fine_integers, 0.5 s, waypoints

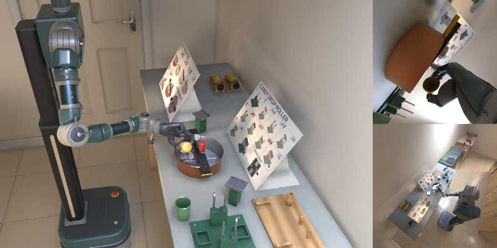R 484 -354 121, 30 -95 -11, 95 30 1, 37, tips 15 19 124, 24 72 125, 6 70 125, -10 43 56, -22 42 51. Base. Camera 277 -1489 1048, 15 80 -58, 98 -18 0
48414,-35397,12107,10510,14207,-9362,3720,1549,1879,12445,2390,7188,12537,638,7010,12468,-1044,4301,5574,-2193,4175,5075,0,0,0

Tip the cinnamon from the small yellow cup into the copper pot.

48457,-35426,12062,10530,14212,-9342,2254,1699,3684,12123,2263,6208,12347,612,6335,12239,-1020,4248,5580,-2151,4171,5070,-2,14,1
